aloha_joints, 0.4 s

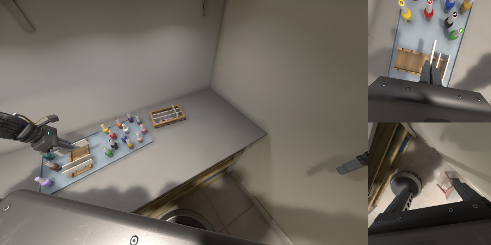R joints -16 116 12 120 -72 18 129, 364 -518 229, 0 0 -100, 0 -100 0, 110. L joints 99 101 -102 106 -72 9 -127, 336 592 120, 25 -23 -94, -69 -73 -1, 3. Torso joints 727. Base. Head 10 48. Camera 127 14 621, 66 12 -74, 17 -98 0
[1.737, 1.763, -1.778, 1.857, -1.255, 0.166, -2.213, 0.03, -0.271, 2.019, 0.201, 2.097, -1.265, 0.322, 2.254, 1.00, 0.727, 0.000, 0.000, 0.000, 0.175, 0.833]

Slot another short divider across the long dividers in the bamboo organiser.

[1.732, 1.584, -1.733, 2.001, -1.226, 0.039, -1.684, 0.00, -0.269, 2.019, 0.200, 2.097, -1.266, 0.322, 2.254, 1.00, 0.727, 0.000, 0.000, 0.000, 0.174, 0.833]
